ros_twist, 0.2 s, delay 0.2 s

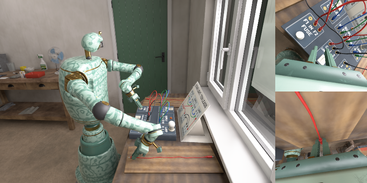R 437 -391 25, -57 -5 -82, 9 -100 -1, 10. L 409 54 115, 48 9 -87, 58 -78 24, 25. Base. Camera 623 -1115 717, -17 91 -37, 98 16 -7

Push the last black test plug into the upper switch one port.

right_twist: {linear: {x: 0.000, y: 0.000, z: 0.000}, angular: {x: 0.00, y: 0.00, z: 0.00}}
right_gripper: {position: 0.000}
left_twist: {linear: {x: -0.009, y: 0.159, z: 0.031}, angular: {x: -0.51, y: 0.10, z: 1.64}}
left_gripper: {position: 0.025}
cmd_vel: {linear: {x: 0.000, y: 0.000}, angular: {z: 0.00}}
